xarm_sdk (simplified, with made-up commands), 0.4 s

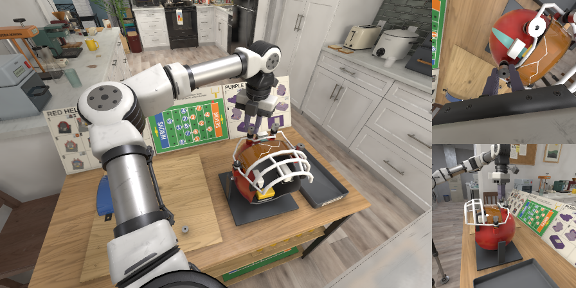R 626 -347 325, 0 0 -100, -82 -58 0, 22. Base. Head -25 43. Camera 245 -36 700, 66 -31 -68, -43 -90 0
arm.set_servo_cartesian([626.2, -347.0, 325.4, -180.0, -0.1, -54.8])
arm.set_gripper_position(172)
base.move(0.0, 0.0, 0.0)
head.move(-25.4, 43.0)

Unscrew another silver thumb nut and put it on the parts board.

arm.set_servo_cartesian([625.4, -346.6, 326.4, -180.0, -0.1, -0.3])
arm.set_gripper_position(2)
base.move(-0.1, 0.0, 0.0)
head.move(-25.5, 43.0)
